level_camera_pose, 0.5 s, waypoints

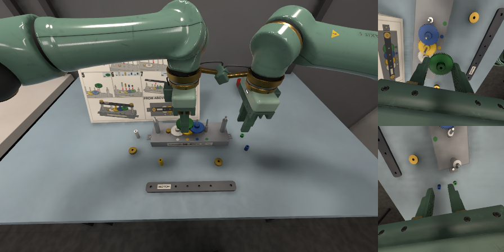R 153 297 270, -1 100 0, -2 -1 100, 29. L -11 290 271, -1 100 -2, 2 -2 -100, 46. Base. Head -8 49. Camera 414, 0 75 66, 100 0 0
R538574317499600500498499600029 L497572318499600498502498400046 B500500500 E500500

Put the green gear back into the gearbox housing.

R548590314500600500498500600029 L515576327500600500502500400036
